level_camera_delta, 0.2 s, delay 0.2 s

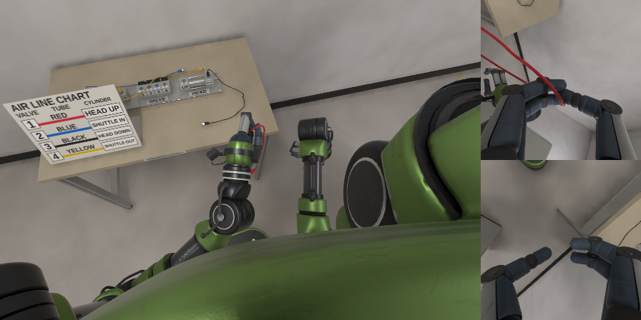R 240 791 356, -15 96 23, -88 -23 41, 25, tips 0 -21 130, 12 21 130, -12 20 130. L 34 483 308, 29 34 90, -20 -89 40, 0, tips 0 1 126, 12 -2 129, -12 -2 129. Base. Head -19 67. Camera 1822, 0 92 40, 100 0 0

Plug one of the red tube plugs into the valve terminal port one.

R500500500500500500501t500500500i500500500m500500500 L500500500t500491492i500509494m500509495 B500500500
